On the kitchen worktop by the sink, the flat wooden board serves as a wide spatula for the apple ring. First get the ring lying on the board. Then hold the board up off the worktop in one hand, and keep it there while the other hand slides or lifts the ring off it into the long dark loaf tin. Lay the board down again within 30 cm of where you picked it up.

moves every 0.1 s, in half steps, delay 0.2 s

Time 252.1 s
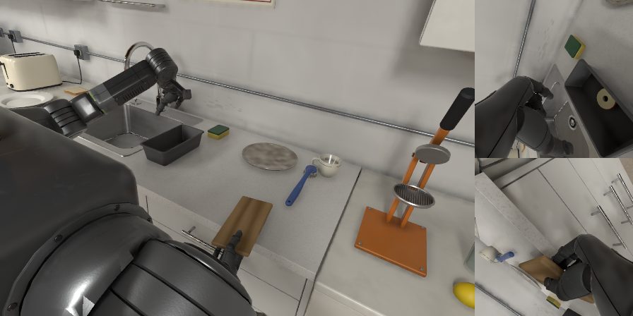C530 R511634376537474589524595518009t515535624i520559626m504558625r488555622l472555610e540618278 L445588482457587525450500413055t515501625i515405626m506456574r490460566l478461560e393576410

Rt500504499i500497499m500499500r500499499
R501502497t500499500i500501500m500501500r500501500l500501500
Rt500499500i500501500m500502500r500502501l500502500
Rt499498500i500502500m500503500r500503500l500503500
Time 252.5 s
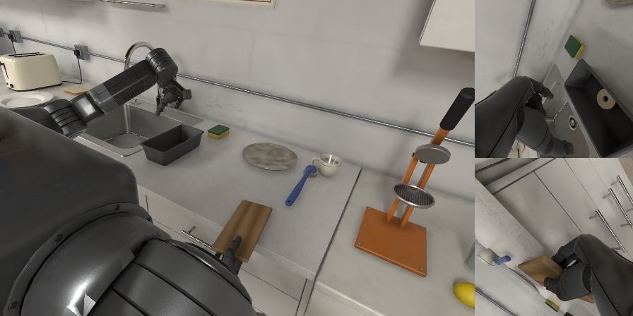C530 R511638376537474589524595518009t515535624i521560626m504558625r487555621l472555610e539619277 L445588482457587525450500414055t515501625i515405626m506456574r490460566l478461560e393576410

Rt500498500i500502500m500503500r500503500l500503500
Rt500494500i500505500m500505500r500507500l500507500
Rt500490500i500510499m500510500r500513500l500514500
Rt500491500r500513500l500512500
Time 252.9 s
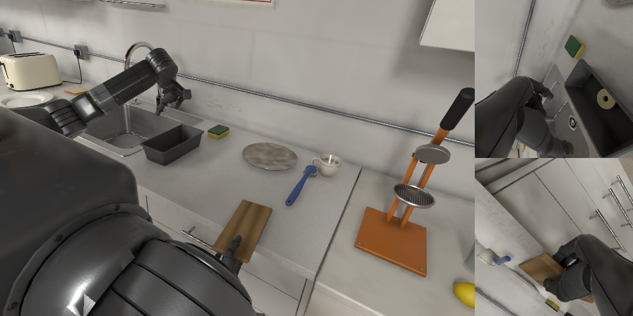C530 R511638376537474589524595518014t515533625i521563626m504561626r487558621l472558610e539619277 L445588482457587525450500413055t515501625i515405626m506456574r490460566l478461560e393576410

Ri500505500l501509500
Ri500501500l501505499
hold
R498498497
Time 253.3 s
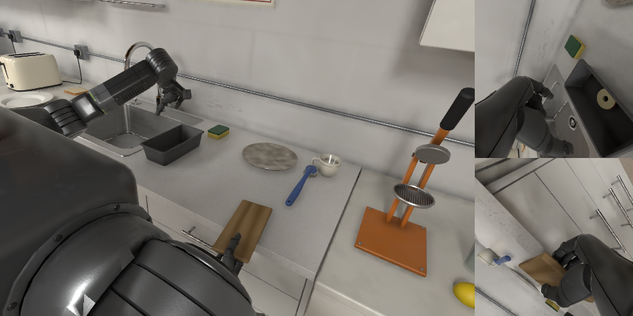C530 R511638376537474589524595518033t515523625i521572625m504571626r487571621l472571610e539619277 L445588482457587525450500413055t515501625i515405626m506456574r490460566l478461560e393576410

R495498487499498503500
R487496473501498506500
R476496447501498513500
R466492428501496518500e505496456
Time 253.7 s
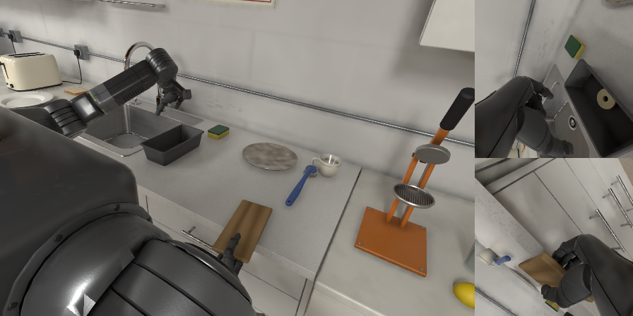C530 R511638375536474589523596518034t515523624i521571625m504571626r487572622l473574609e539619277 L445588482457587525450500413055t515501625i515405626m506456574r490460566l478461560e393576410

R463478422501496518500e508492454
R470468434500496516500
R488470475501498511500
R504480516
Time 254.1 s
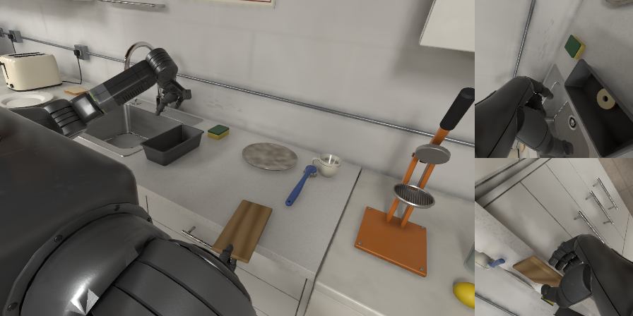C530 R505636363537478590513597519034t515523625i521572625m504571626r487572622l473574609e540618269 L445588482457587525450500413055t515501625i515405626m506456574r490460566l478461560e393576410

R516488539
R518494543500500500500
R519498545
R519498545
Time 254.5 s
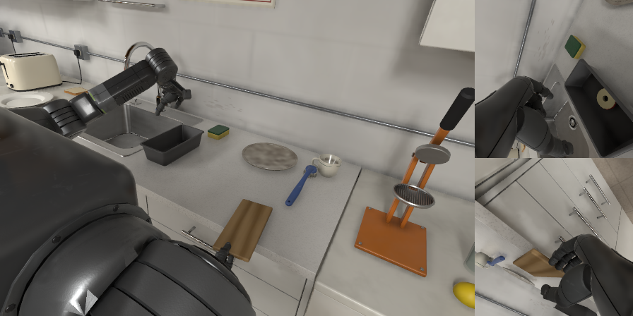C530 R504632363537479591508598519034t515523625i521571625m504571626r487572622l473574609e541617269 L445588482457587525450500413055t515501625i515405626m506456574r490460566l478461560e393576410

R519498542i501500500
R518498540
R515498535
R510498526
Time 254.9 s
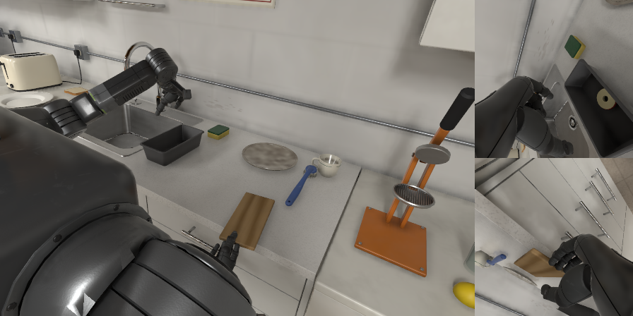C530 R508632372537479591508598519034t515523625i521571625m504571625r487572622l473574609e542617274 L445588482457587525450500414055t515501625i515405626m506456574r490460566l478461560e393576410

R502498503
R495498480i499501500
R503500448
R516500427
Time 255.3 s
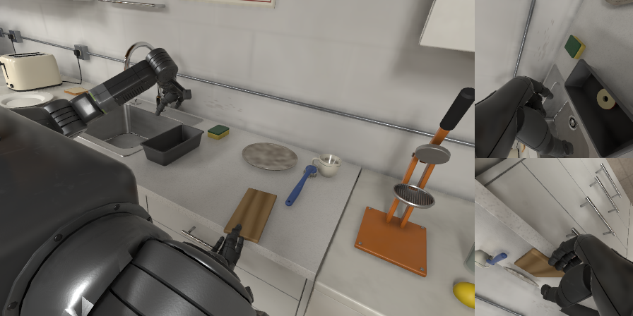C530 R510632377537479591508598519034t515522625i522571625m504571625r487572622l473574609e542616278 L445588482457587525450500413055t515501625i515405626m506456574r490460566l478461560e393576410

R541498423 L500496496
R558498432
R554498453
R534498471
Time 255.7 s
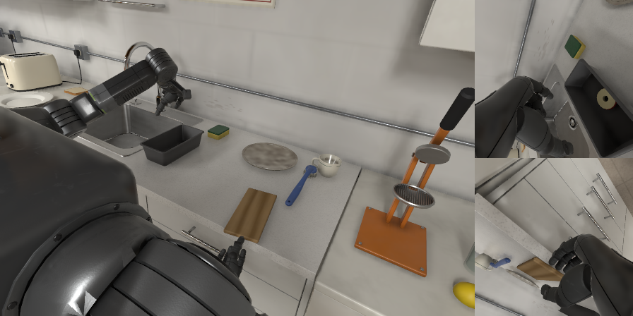C530 R513632365537480591508598519034t515522625i521572625m504571625r487572622l473574609e546613267 L444588482457587525450500413055t515501625i515405626m506456574r490460566l478461560e393576410

R516498488
R504498495
hold
hold
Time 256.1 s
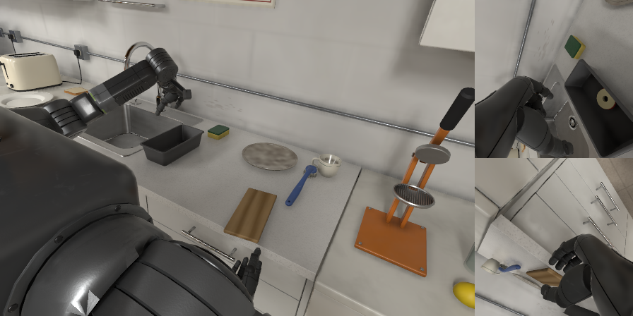C530 R521632358537479591508598519034t515522625i521572625m504571625r487572622l473574609e552606259 L445588482457587525450500413055t515501625i515405626m506456574r490460566l478461560e393576410

hold
hold
hold
hold
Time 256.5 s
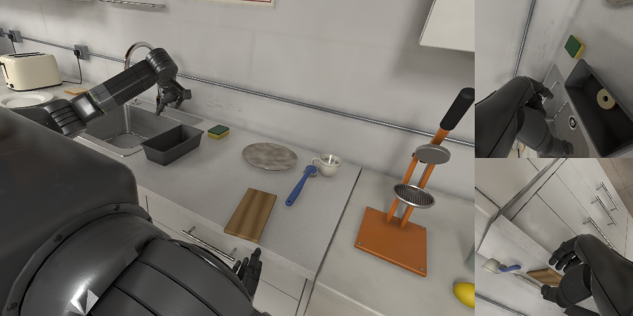C530 R521632358537479591508598519034t515522625i521572625m504571625r487572622l473574609e552605259 L445588482457587525450500413055t515501625i515405626m506456574r490460566l478461560e393576410

hold
hold
hold
hold
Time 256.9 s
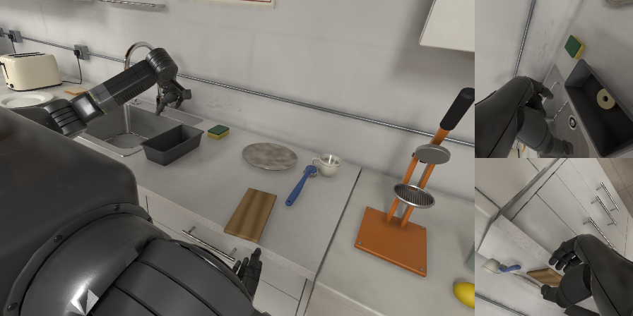C530 R521632358537479591508598519034t515522625i521572625m504571625r487572622l473574609e552606259 L445588482457587525450500413055t515501625i515405626m506456574r490460566l478461560e393576410

done
